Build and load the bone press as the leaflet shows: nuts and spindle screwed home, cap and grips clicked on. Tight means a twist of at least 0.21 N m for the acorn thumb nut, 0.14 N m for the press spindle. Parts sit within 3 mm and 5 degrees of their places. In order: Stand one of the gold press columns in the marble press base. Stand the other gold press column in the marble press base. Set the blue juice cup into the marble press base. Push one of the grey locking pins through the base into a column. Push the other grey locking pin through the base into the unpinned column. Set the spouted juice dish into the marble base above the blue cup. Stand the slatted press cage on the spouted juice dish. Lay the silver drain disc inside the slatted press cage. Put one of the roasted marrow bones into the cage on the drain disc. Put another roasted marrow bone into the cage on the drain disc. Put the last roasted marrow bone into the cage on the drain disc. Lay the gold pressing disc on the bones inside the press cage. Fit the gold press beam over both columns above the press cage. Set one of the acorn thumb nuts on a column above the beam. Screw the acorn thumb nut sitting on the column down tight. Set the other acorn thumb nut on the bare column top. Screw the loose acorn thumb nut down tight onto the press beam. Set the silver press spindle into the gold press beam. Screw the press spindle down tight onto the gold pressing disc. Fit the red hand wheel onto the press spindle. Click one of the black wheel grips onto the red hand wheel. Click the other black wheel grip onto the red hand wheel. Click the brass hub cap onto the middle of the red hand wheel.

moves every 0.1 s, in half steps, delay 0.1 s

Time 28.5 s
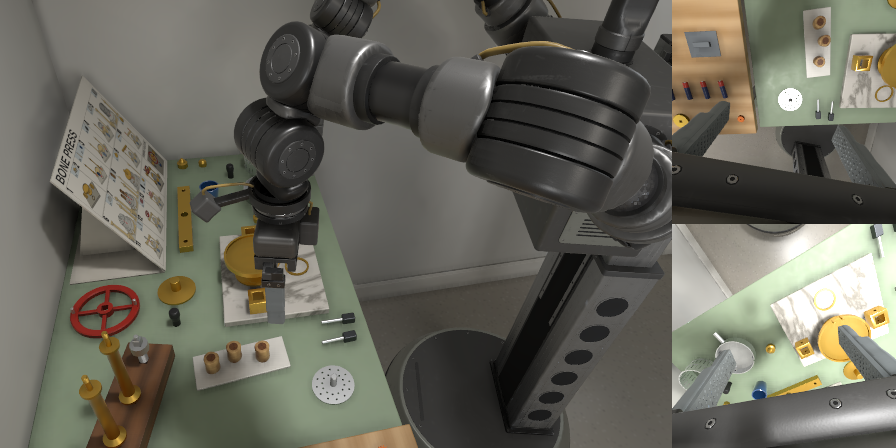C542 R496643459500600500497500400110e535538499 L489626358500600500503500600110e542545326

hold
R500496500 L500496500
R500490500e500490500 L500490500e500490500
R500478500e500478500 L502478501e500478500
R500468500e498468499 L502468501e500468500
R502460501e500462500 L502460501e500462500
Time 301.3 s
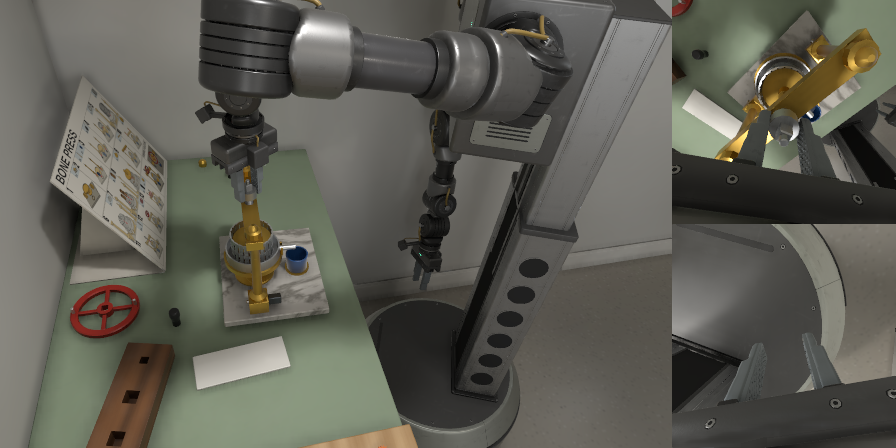C542 R584797514493597477470519593040e588667541 L468647431500600500580500560029e480552377

L500500500500606500500
L500500500500608500500e501486506
L500500500498608499500
L500500500500608500500
L500500500500608500500e501488506
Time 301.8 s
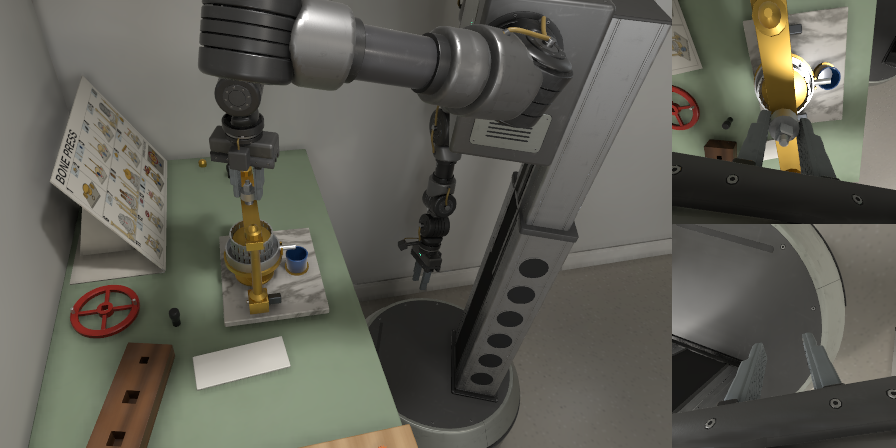C542 R584797514493597477469519593040e588667540 L468647431500600500597500477029e480550378

L500500500499608502500
L500500500499608502500
L498500499500606500500e502488508
L498500499500606500500
L500500500499608502500
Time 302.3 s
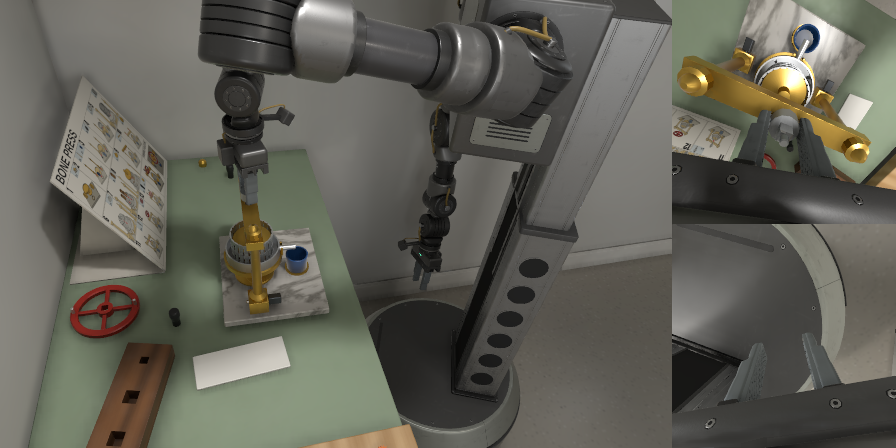C542 R584797514493597477470519593040e588667541 L468647431500600500524500403029e481547380

L500500500499608502500
L500500500500608500500
L500500500500608500500e498508499
L500500500499606502500
L500500500500606500500
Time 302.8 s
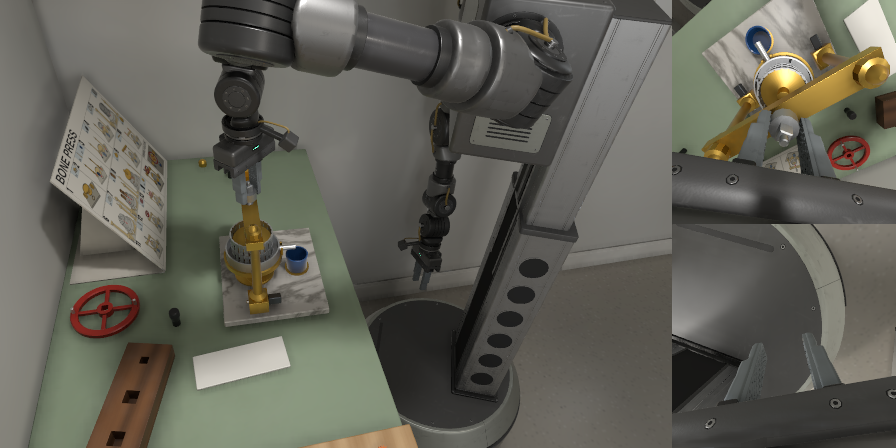C542 R584797514493597477469519593040e588667541 L468648431500600500431500428029e481547380

L500500500500608500500
L500500500500608500500e499504497
L500500500500606500500
L500500500500606500500
L500500500500608500500
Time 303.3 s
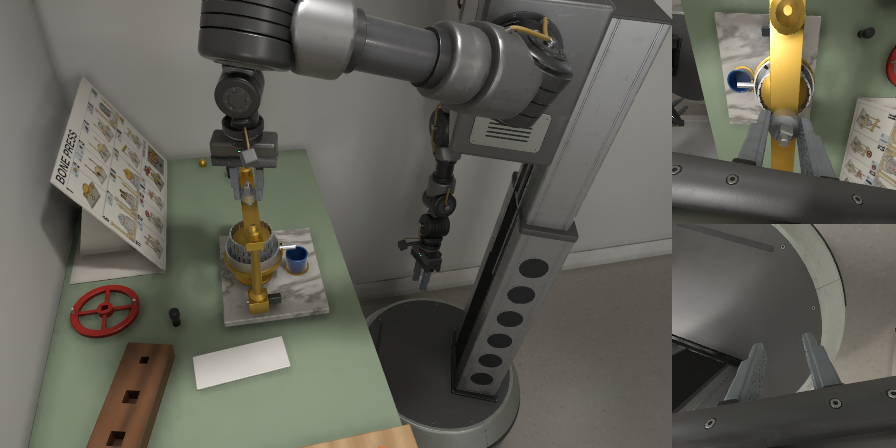C542 R584797514493597477470519593040e588667541 L468648431500600500402500519029e480547380

L500500500500608500500
L500500500500596500500e501488506
L500500500500576500500
L500500500500552500500
L500500500500524500500
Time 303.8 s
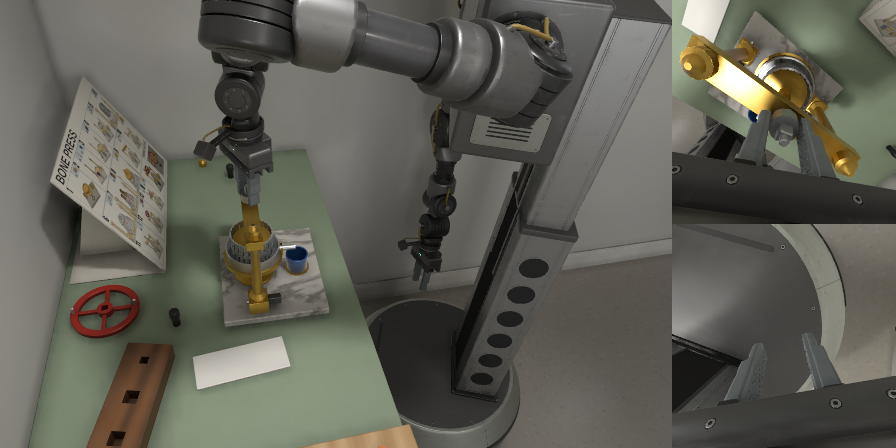C542 R584797514493597477469519593040e588667540 L468648431500600500449500586029e481545382

hold
hold
L500500500500500500510
L500500500500500500509
hold
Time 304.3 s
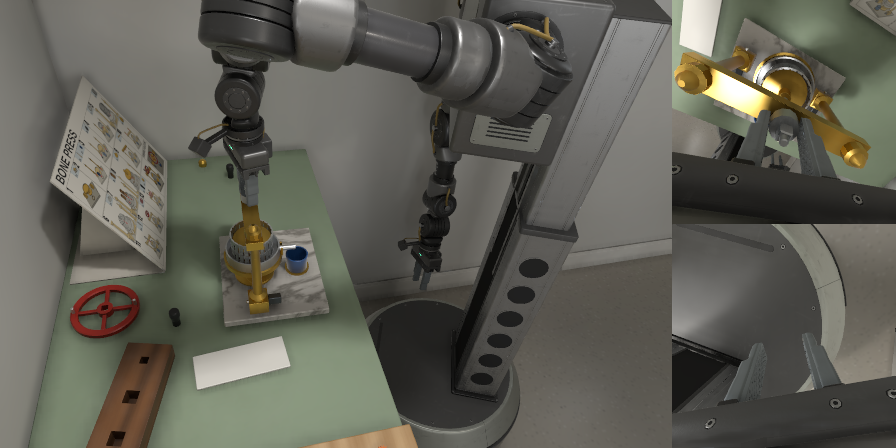C542 R584797514493597477470519593040e588667540 L468648431500600500454500589039e481545382

hold
L501500498500496500500
L501500498500474500500
L500500500500450500500
L500500500500424500500e499504497
L499500502502404501500
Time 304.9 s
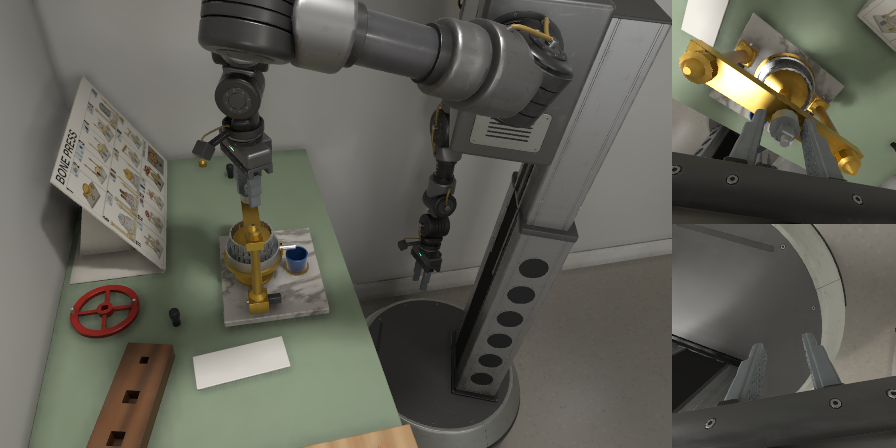C542 R584797514493597477470519593040e588667540 L468648431500600500438500579038e481546381

L499498502500394500500
L500500500500392500500
L500500500500392500500e499508497
L501500498500392500500
L500498500500392500500
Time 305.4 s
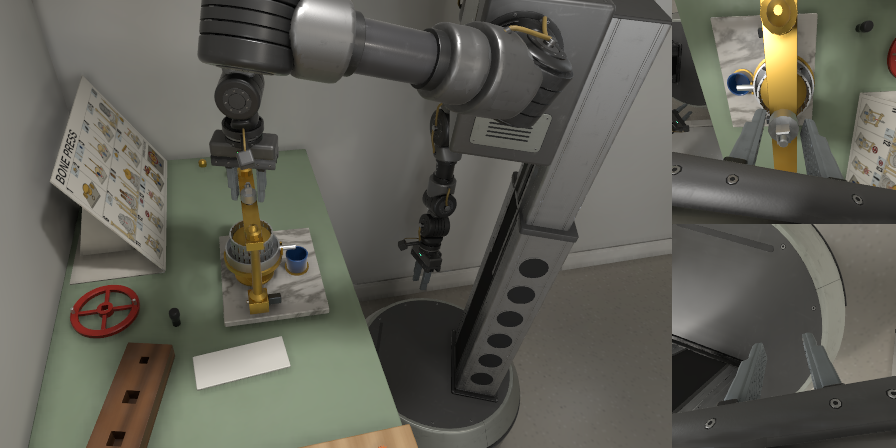C542 R584797514493597477470519593040e588667541 L467648431500600500401500486038e480549379

L502500501500392500500
L500500500499394502500e498508499
L500500500500392500500
L500500500500394500500
L500500500500394500500e499508497
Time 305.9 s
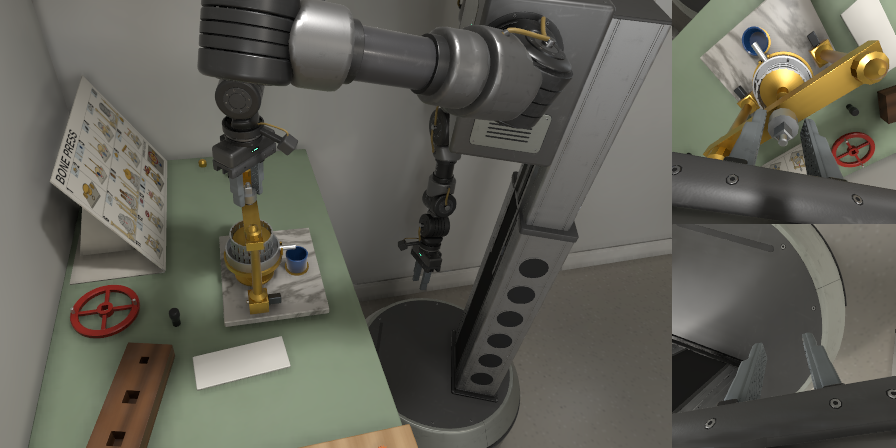C542 R584797514493597477470519593040e588667541 L468648431500600500459500409038e480552377

L500500500500394500500
L502500501500394500500
L502500501500392500500
L500500500500392500500e499506497
L498500499500392500500
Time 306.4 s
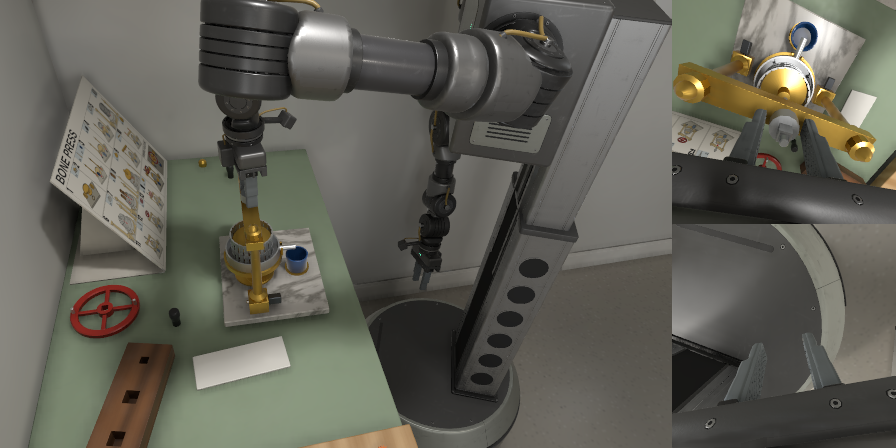C542 R584797514493597477470519593040e588668541 L468648431500600500546500411038e480554377

L500500500500392500500
L502500501500394500500
L500500500500394500500e501488503
L500500500500394500500e500482507
Re502500497 L500498500500392500500
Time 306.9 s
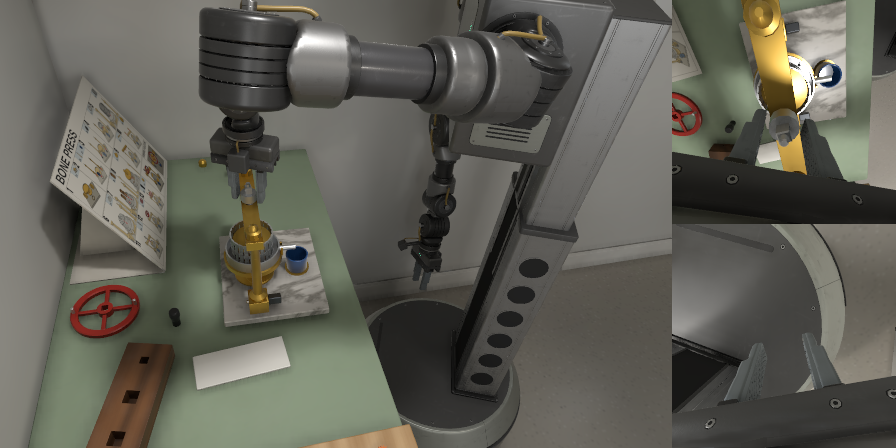C542 R584797514493597477469519593040e588667541 L468649431500600500599500490038e480555376

L503500499500392500500
L500500500500394500500
L500500500500414500500e499504497
L500500500500436500500
L500500500500464500500
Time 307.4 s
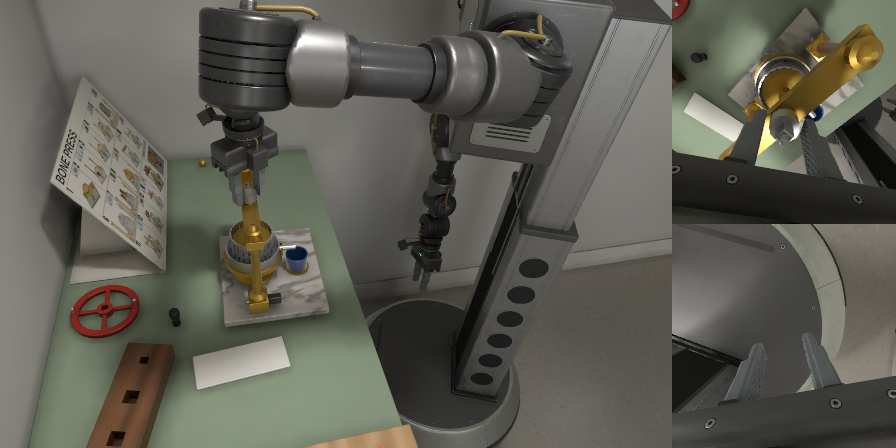C542 R584797514493597477470519593040e588667541 L468648431500600500567500574038e479556376

hold
L500500500500498500500
L500500500500500500462
hold
hold
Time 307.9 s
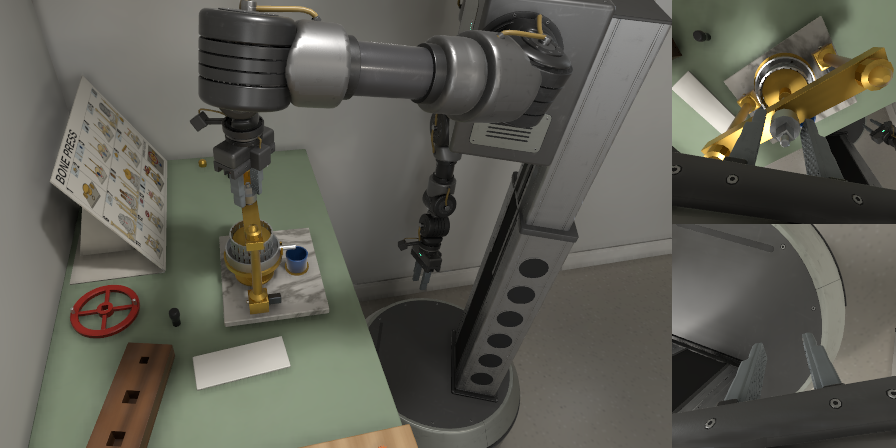C542 R584797514493597477470519593040e588667540 L467648431500600500554501584037e479557376

hold
hold
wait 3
L500500500500522500500
L500500500500550500500
L500500500500574500500
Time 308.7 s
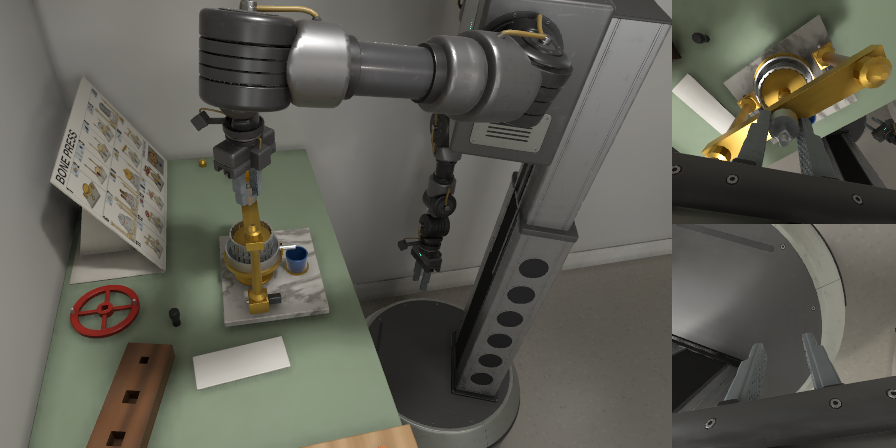C542 R584797514493597477470519593040e588667540 L468648431500600500563500578029e479557376

L500500500500592500500e501486506
L500500500500600500500
L500500500500602500500
L500500500500602500500
L500500500500602500500e501488506
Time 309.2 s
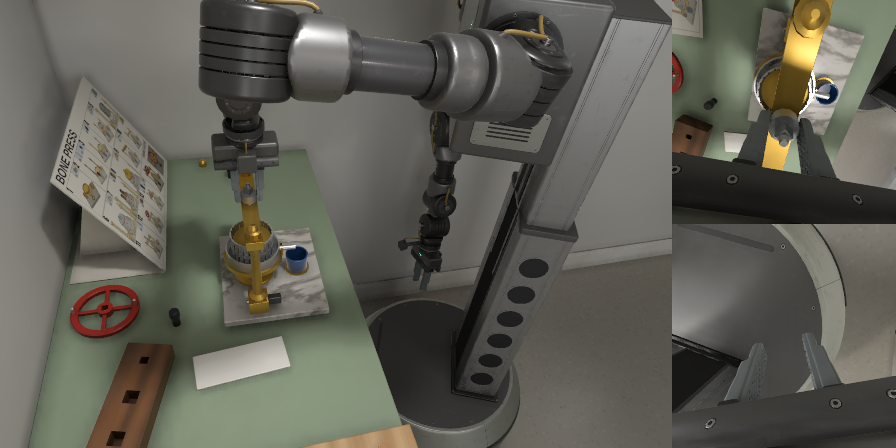C542 R584797514493597477469519593040e588667541 L468649431500600500600500502029e480554377

L500500500500602500500
L500500500500602500500
L500500500500602500500e500488507
L500500500500602500500
L500500500499602502500
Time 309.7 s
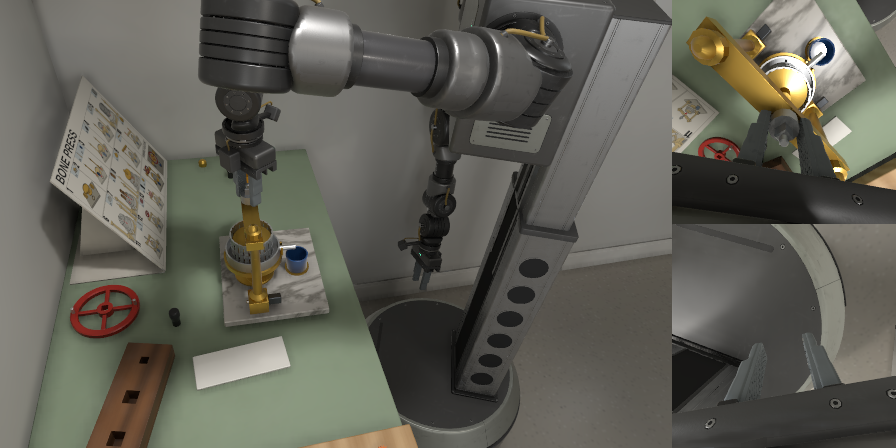C542 R584797514493597477469519593040e589667540 L468649431500600500559500420029e480551378

L500500500499602502500
L500500500500602500500e502486508
L500500500500602500500
L500500500499602502500
L500500500499602502500
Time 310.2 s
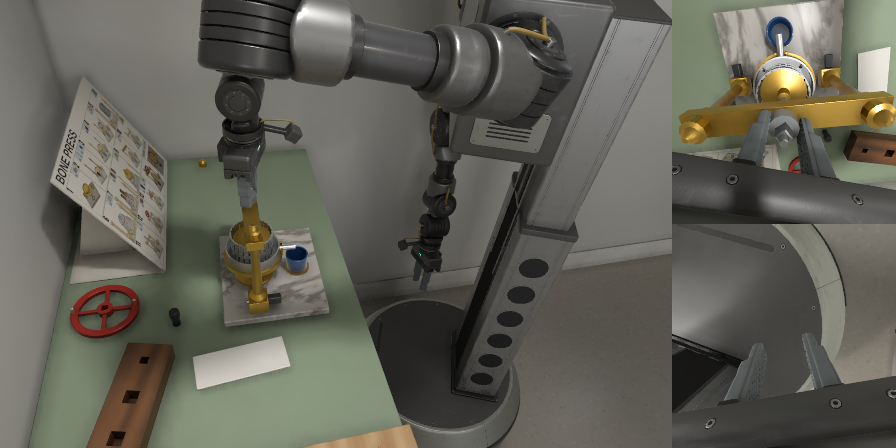C542 R584797514493597477470519593040e588667541 L468649431500600500470500405029e480549379

L498500499499602502500e501486510
L498500499499604502500
L500500500499602502500e500500500
L500500500499600502500
L498500499500584500500
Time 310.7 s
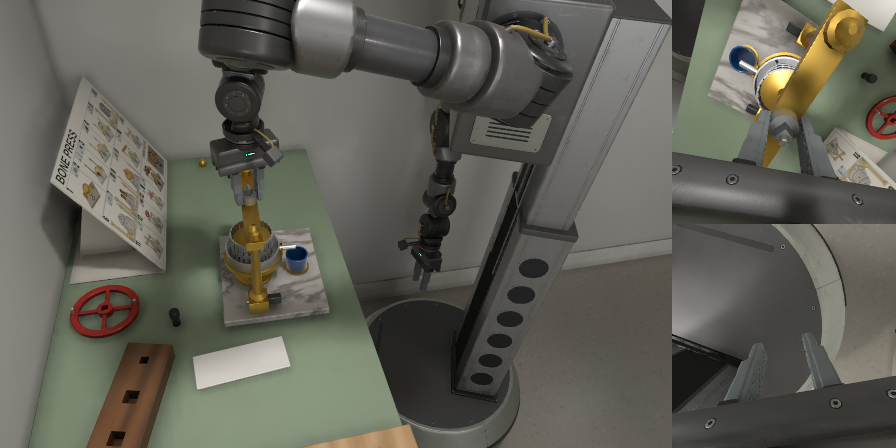C542 R584797514493597477470519593040e588668541 L468650431500600500405500470029e480548380

L498500499500566500500
L500500500499554502500
L500500500499552502500
L500500500500550500500
L500500500500550500500
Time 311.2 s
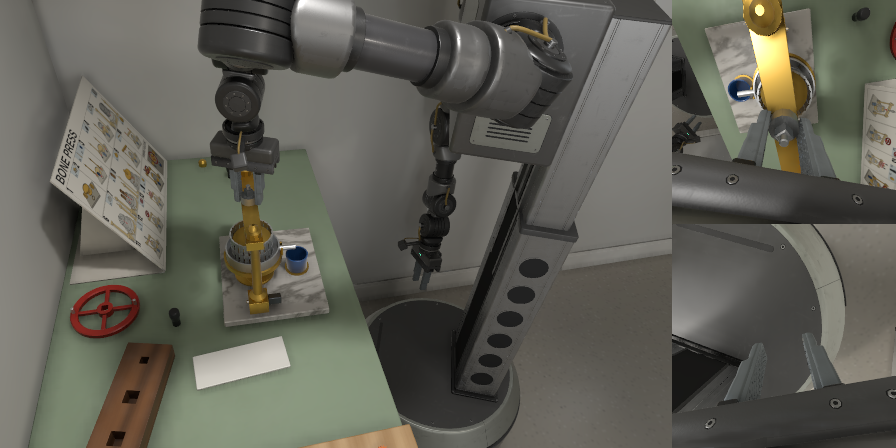C542 R584797514493597477470519593040e588667541 L468650431500600500404500528029e480547381

L500500500500550500500e499504497
L500500500500548500500e498516489
L500500500500530500500
hold
hold
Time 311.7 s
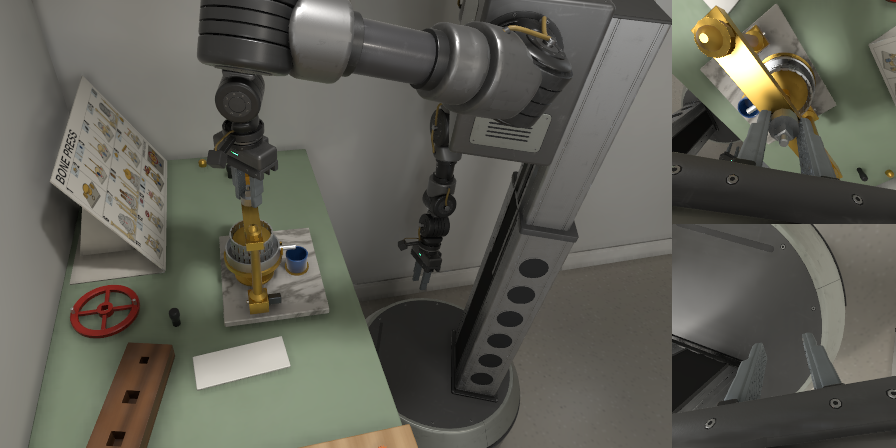C542 R584797514493597477470519593040e589667540 L468650431500600500420500560029e480549380

L500500500500506500500
L500500500500512500500
L500500500500510500500
hold
hold
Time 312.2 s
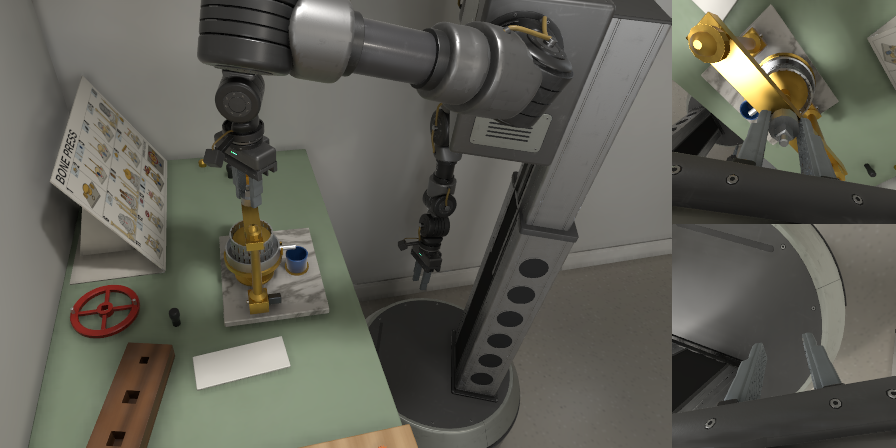C542 R584797514493597477470519593040e589667540 L468650431500600500424500565029e480549380

L500500500500506500500
L500500500500512500500
L500500500500510500500
hold
hold
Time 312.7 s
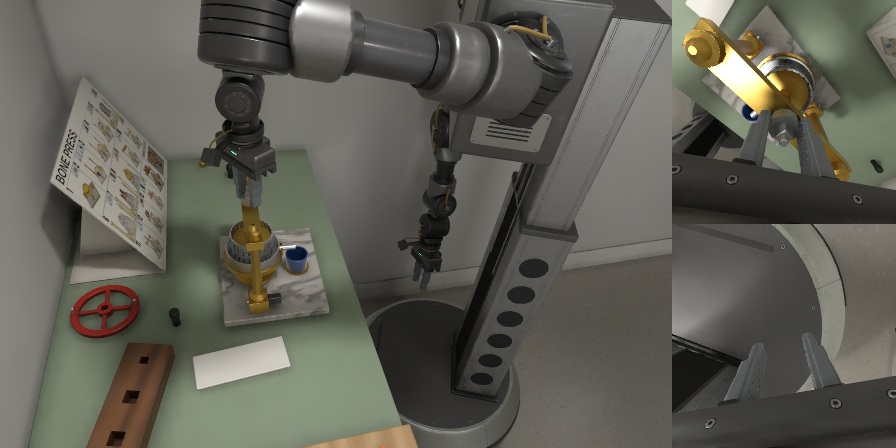C542 R584797514493597477470519593040e589667540 L468650431500600500428500569029e480549380

L500500500500508500500
L500500500500512500500
L500500500500510500500
hold
hold
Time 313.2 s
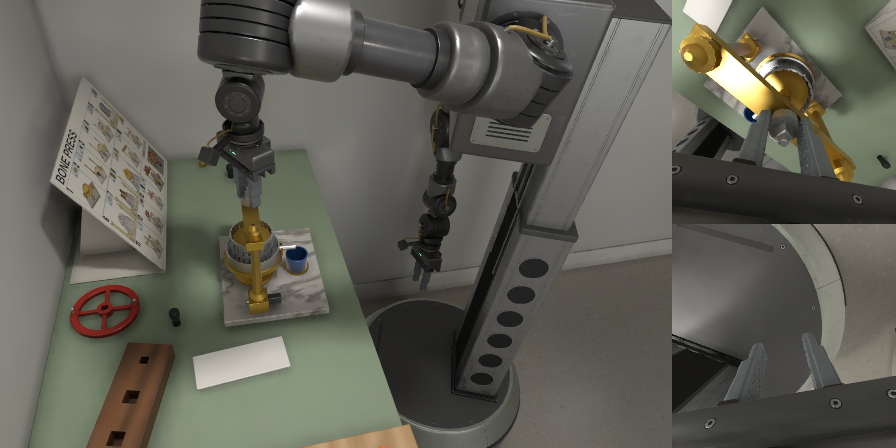C542 R584797514493597477470519593040e589667540 L468650431500600500433500574029e480548380

L500500500500506500500
L500500500500512500500
hold
L500500500500504500500
hold
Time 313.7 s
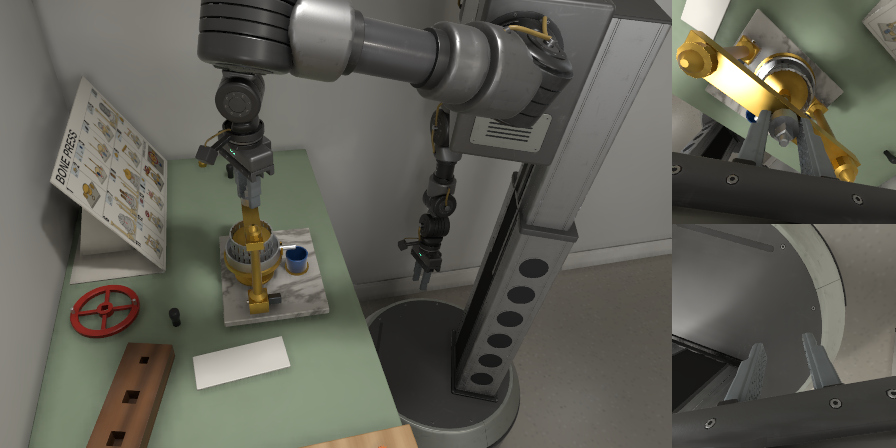C542 R584797514493597477470519593040e589667540 L468650431500600500437500577029e480548380

hold
L500500500500506500500
L500500500500512500500
L500500500500510500500
hold
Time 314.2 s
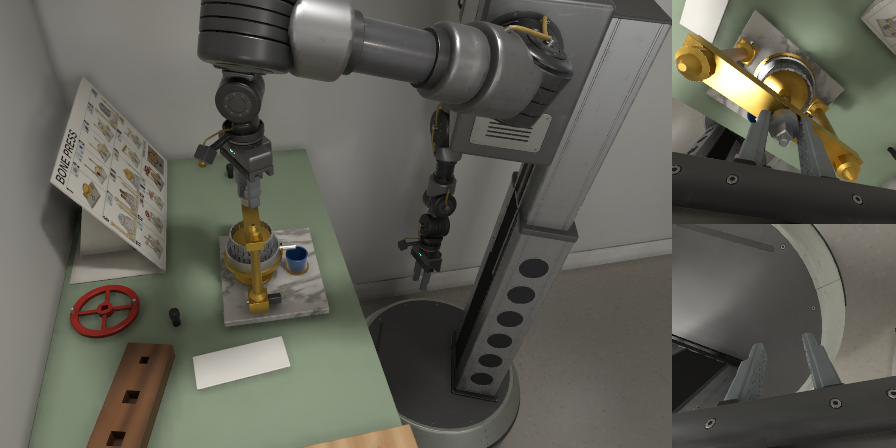C542 R584797514493597477470519593040e589667540 L468650431500600500441500581029e480548380

hold
L500500500500506500500
L500500500500512500500
L500500500500510500500
hold
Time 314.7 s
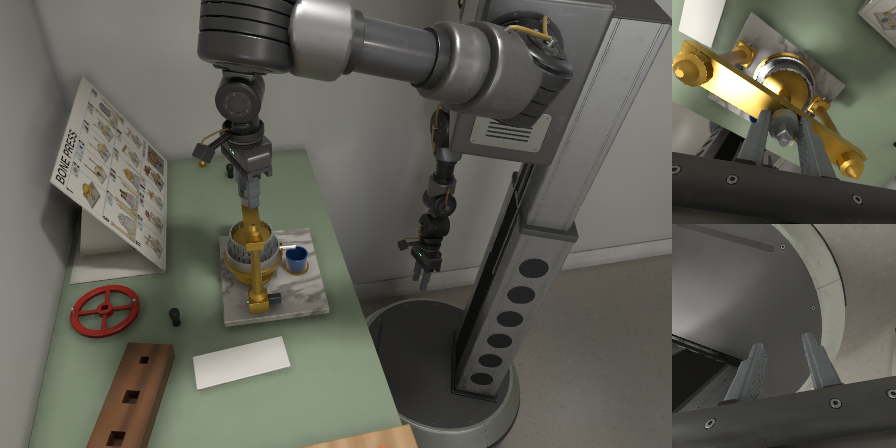C542 R584797514493597477470519593040e589667540 L468650431500600500446500584029e480548381

hold
L500500500500508500500
L500502500500514500500
hold
hold
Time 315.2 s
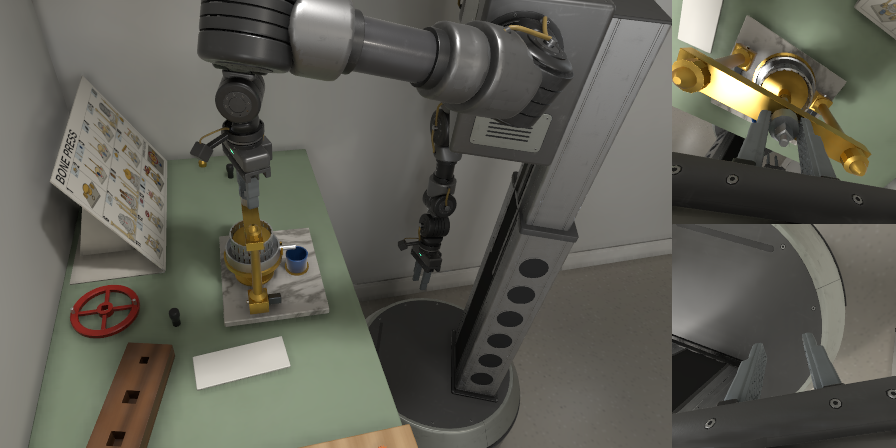C542 R584797514493597477470519593040e589667540 L468650431500600500451500587029e480548381

hold
L500502500500500500510
L500502500500500500509
hold
hold
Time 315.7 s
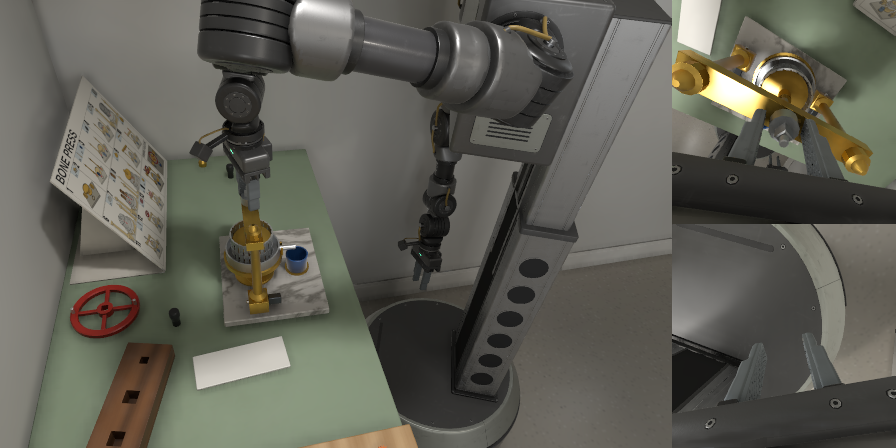C542 R584797514493597477470519593040e589667540 L468650431500600500452500588038e480548381

L500498500500492500500
L500498500500478500500
L500500500502460501500
L500500500502446501500
L501500498500444500500
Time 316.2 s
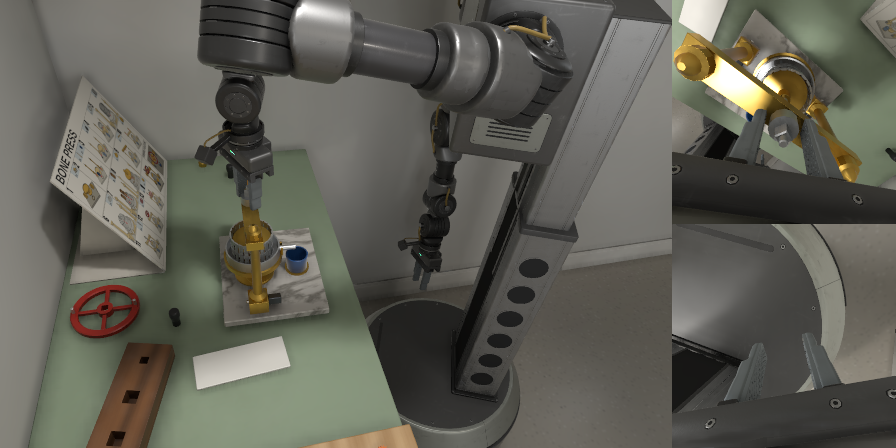C542 R584797514493597477470519593040e589667540 L468650431500600500434500575038e480549380

L501500498500452500500
L500500500500468500500
hold
hold
L500500500500500500500
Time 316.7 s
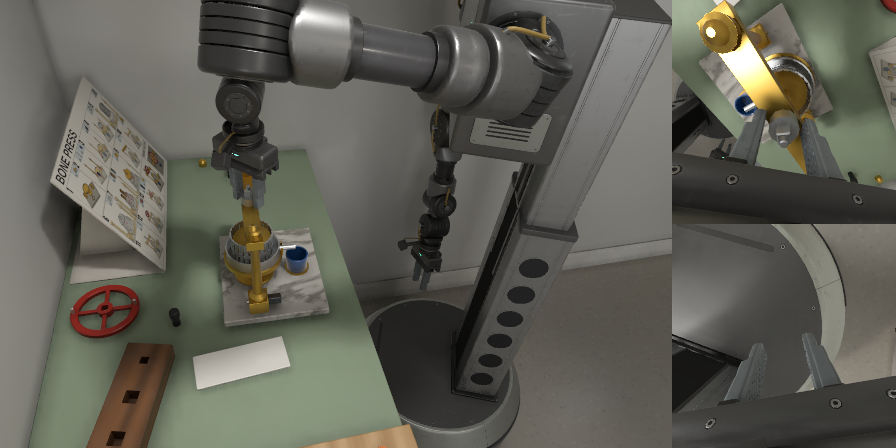C542 R584797514493597477470519593040e589667540 L468650431500600500415500552038e480550379

L500500500500500500462
hold
hold
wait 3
L500500500500506500500
L500500500500512500500
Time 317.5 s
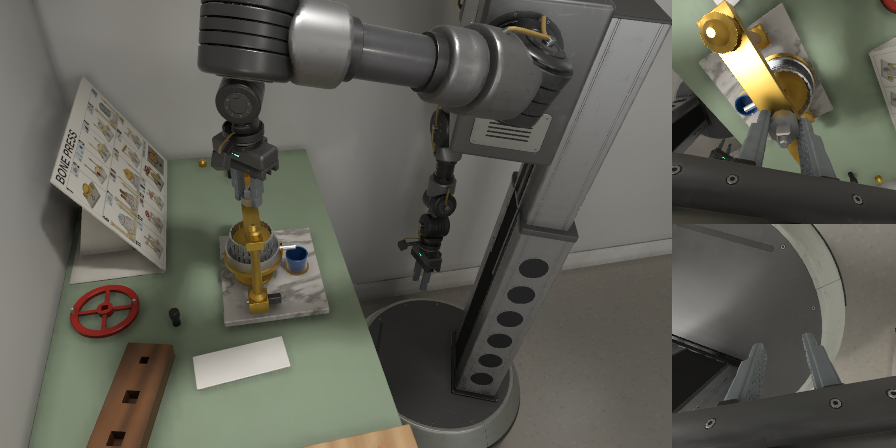C542 R584797514493597477470519593040e589667540 L468650431500600500415500552029e480550379

L500500500500510500500
hold
hold
L500500500500508500500
L500500500500512500500e501492506
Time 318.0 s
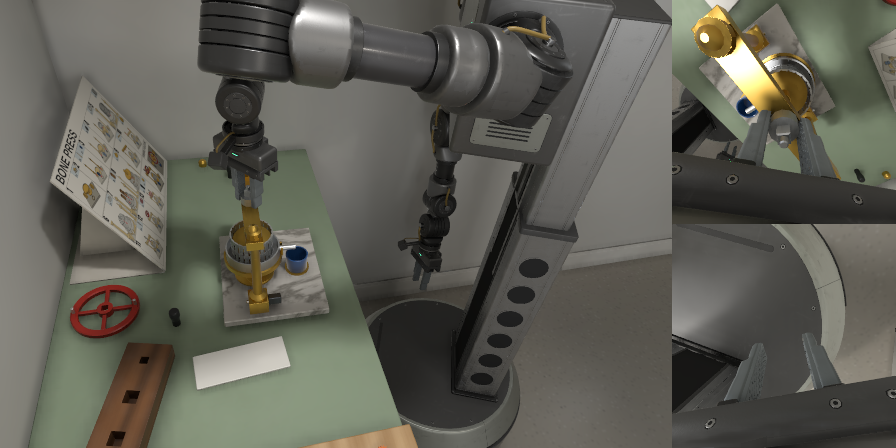C542 R584797514493597477470519593040e589667540 L468650431500600500418500558029e480550379

L500500500500510500500
hold
hold
L500500500500506500500
L500500500500512500500
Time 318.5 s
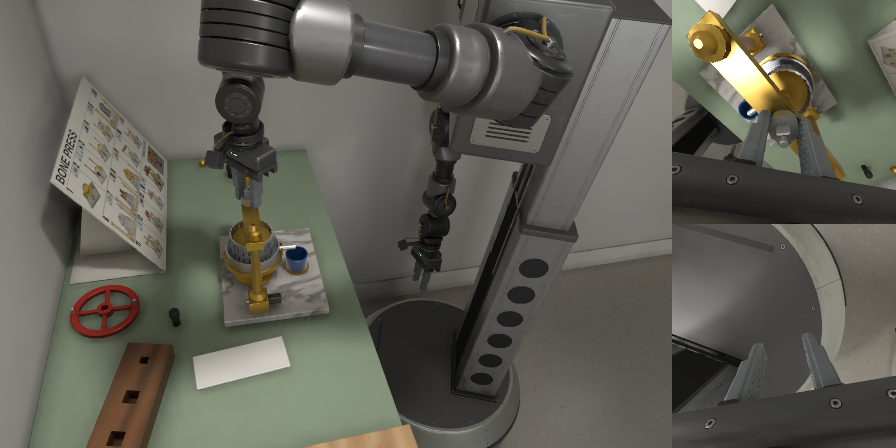C542 R584797514493597477469519593040e588667541 L468650431500600500422500562029e480549380

hold
L500500500500504500500
hold
hold
L500500500500506500500
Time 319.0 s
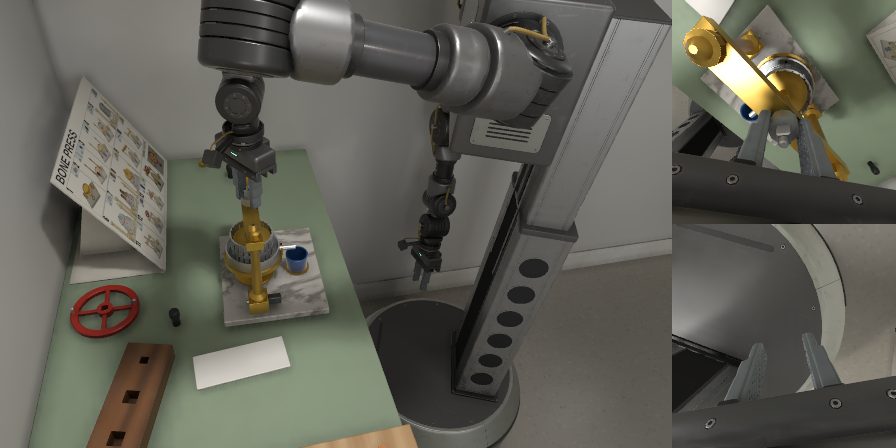C542 R584797514493597477470519593040e588667541 L468650431500600500426500567029e480549380

L500500500500512500500
L500500500500510500500
hold
hold
L500500500500506500500
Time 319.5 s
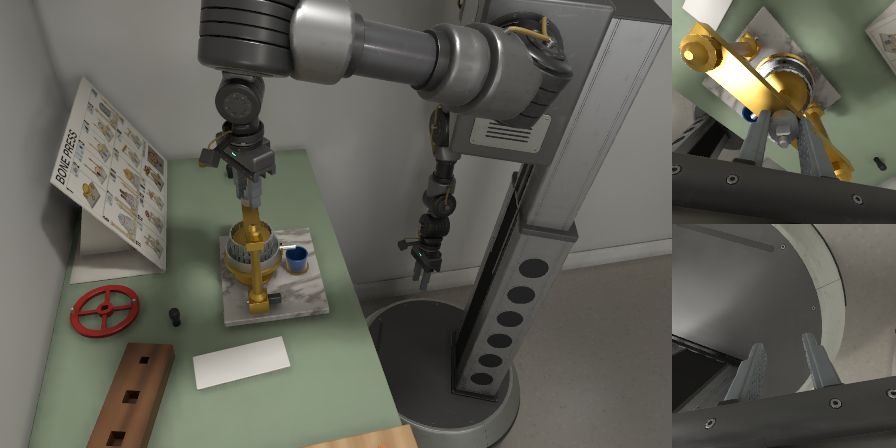C542 R584797514493597477470519593040e588667541 L467650431500600500430500571029e480549380

L500500500500512500500
L500500500500510500500
hold
hold
L500500500500508500500
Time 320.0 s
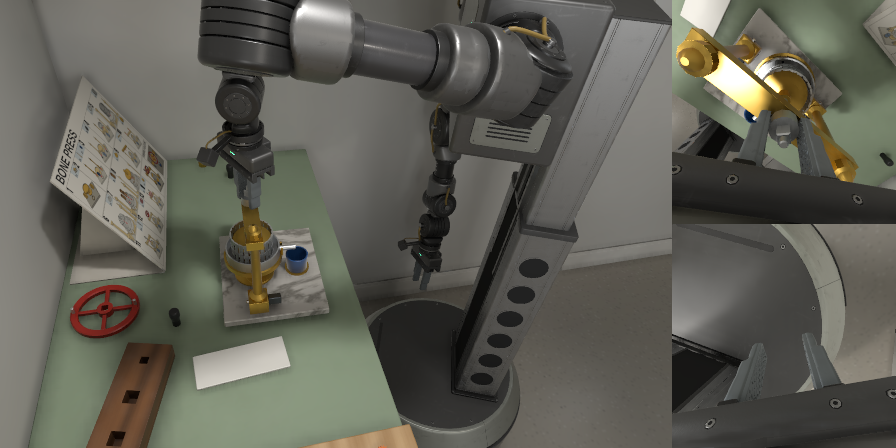C542 R584797514493597477470519593040e588667541 L467650431500600500434500575029e480549380

L500500500500514500500
hold
hold
L500502500500508500500
L500502500500514500500
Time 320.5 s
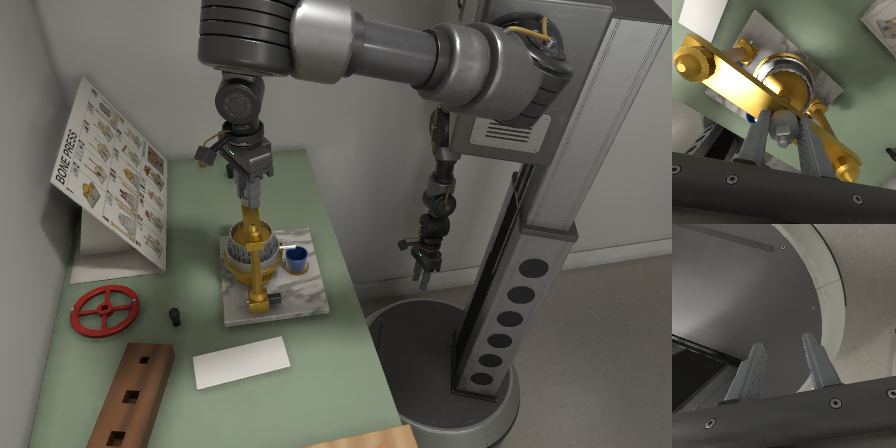C542 R584797514493597477470519593040e588667541 L467650431500600500439500579029e480549380

hold
L500502500500504500500
hold
hold
L500502500500508500500
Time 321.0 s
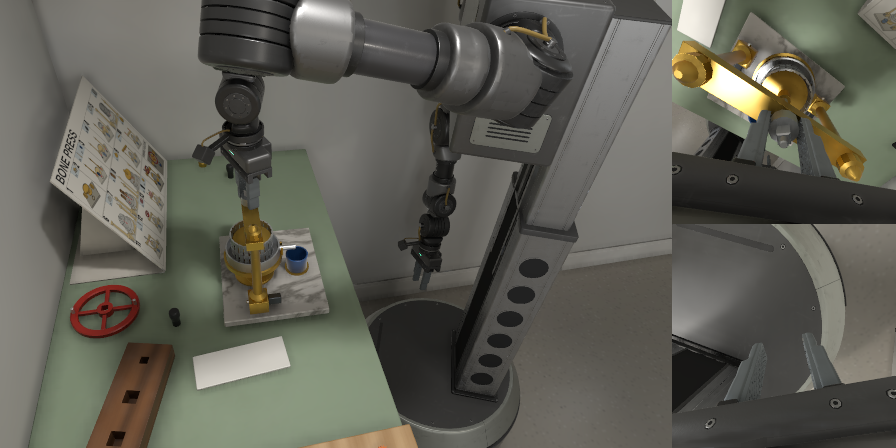C542 R584797514493597477469519593040e588667541 L467650431500600500444500583029e480549380

L500502500500514500500
hold
hold
L500502500500502500510
L500502500500502500509
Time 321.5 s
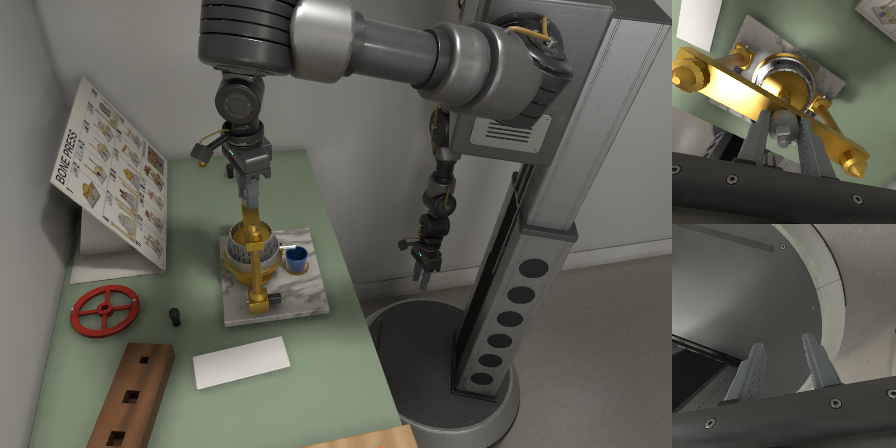C542 R584797514493597477470519593040e588667541 L467650431500600500449500586029e480549380

hold
hold
L502500501500498500500
L502498501500484500500
L500498500500468500500
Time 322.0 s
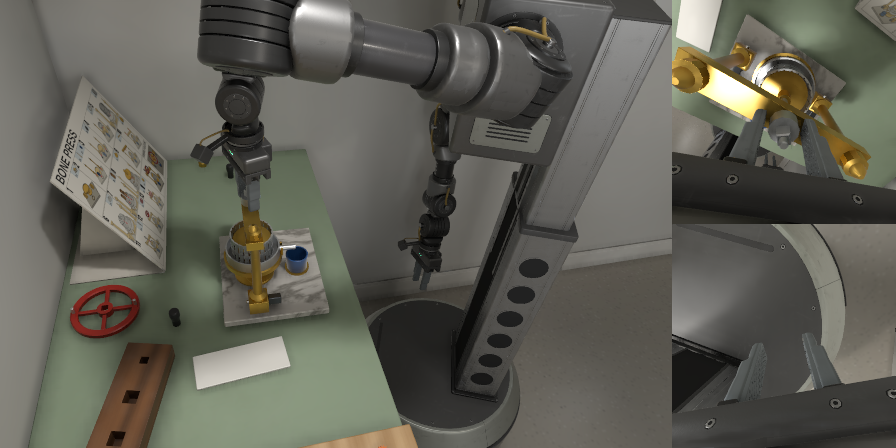C542 R584797514493597477470519593040e588667541 L468651431500600500445500584038e480549380

L500500500500452500500
L501500498500442500500
L501500498500446500500
L500500500500460500500e500498500
L500500500500478500500
